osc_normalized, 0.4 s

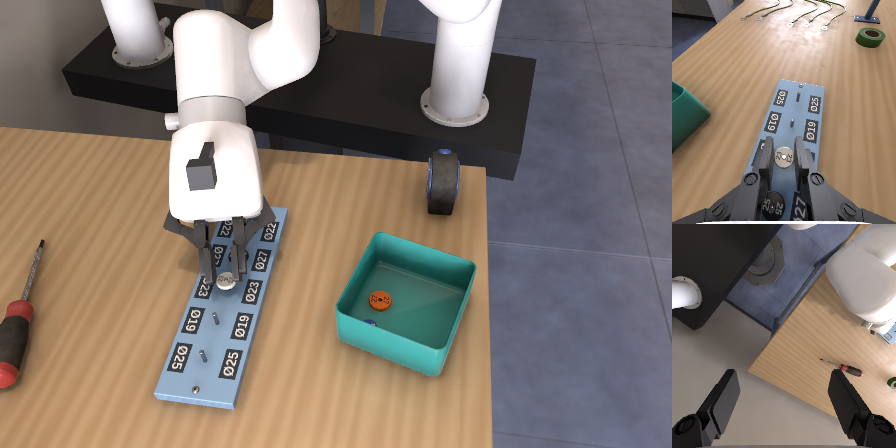R 382 -90 328, 0 3 -100, 70 72 2, 89. L 623 150 54, 75 32 -58, 39 -92 0, 22. Camera 954 403 565, -62 -22 -76, -31 95 -3

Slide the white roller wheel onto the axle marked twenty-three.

[0.000, 0.000, 0.000, 0.000, 0.000, 0.000, -1.00, 0.000, 0.006, -0.059, 0.000, 0.000, 0.000, 0.80]
